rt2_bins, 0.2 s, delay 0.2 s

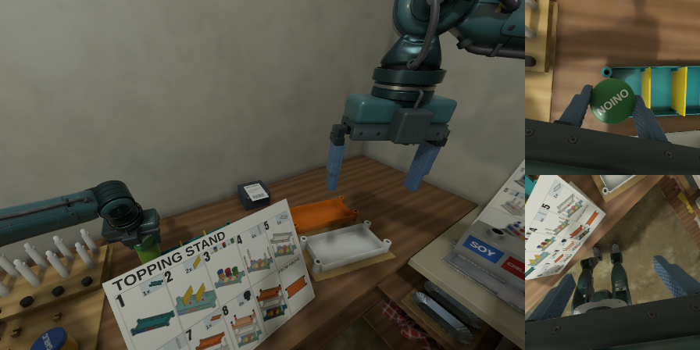R 383 -162 1264, 0 0 -100, 0 -100 0, 110. L 516 329 979, 31 13 -94, 35 -94 -1, 55. Base. Camera 120 1 1432, 86 1 -51, 1 -100 0

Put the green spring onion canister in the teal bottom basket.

0 128 128 128 128 128 128 0 149 95 128 128 128 113 148 128 128 128
